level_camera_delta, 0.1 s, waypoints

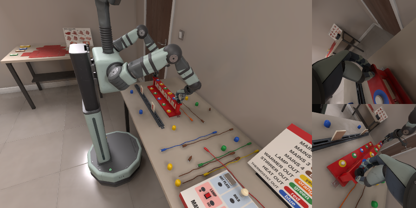R 209 585 840, 0 100 1, -53 0 85, 19, tips 12 22 104, 20 55 106, 5 53 105, -9 36 47. L 34 589 1245, 1 100 1, 54 1 -84, 16, tips 17 -19 104, 21 -45 105, 6 -51 105, -9 -34 48. Base. Camera 714, 4 60 80, 100 -7 0

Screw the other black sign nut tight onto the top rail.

R501500498500577500485t504520493i498487496m500491496r500500500 L500500496500578501485t495479494i497509496m499510496r500500499 B500500500
